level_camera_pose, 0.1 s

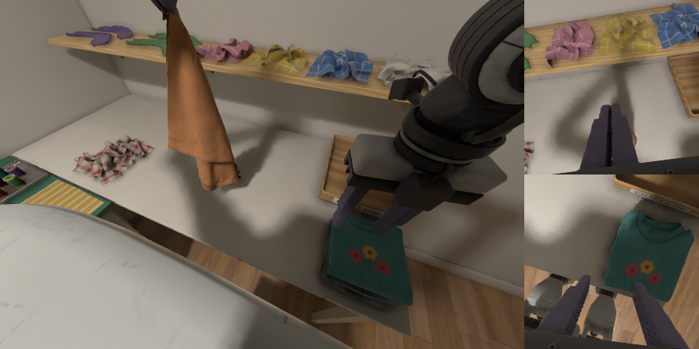R 171 288 137, 0 100 0, 98 0 -22, 61. L -135 22 340, 25 74 62, 93 0 -38, 3. Base. Head 24 49. Camera 1280, 0 76 65, 100 0 0
R543572284500600500598500478061 L466505335525574562593500462003 B500500500 E500500

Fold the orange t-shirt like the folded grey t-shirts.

L466505335525574562593500462000
